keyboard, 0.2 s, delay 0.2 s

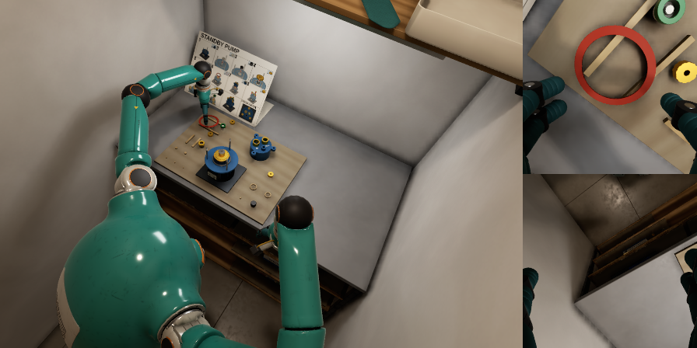R 124 787 296, 0 100 0, -49 0 87, 126, tips 0 -75 146, 12 74 147, -12 74 147. L -143 1073 1069, 1 100 0, 15 0 -99, 86, tips 0 55 146, 12 -48 146, -12 -47 146. Base. Camera 1145, 9 82 57, 99 -11 0

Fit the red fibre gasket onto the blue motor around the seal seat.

L> a4 f1 w1 q11 x31 thumb 0 -5 -4 index 0 7 -3 middle 0 7 -3
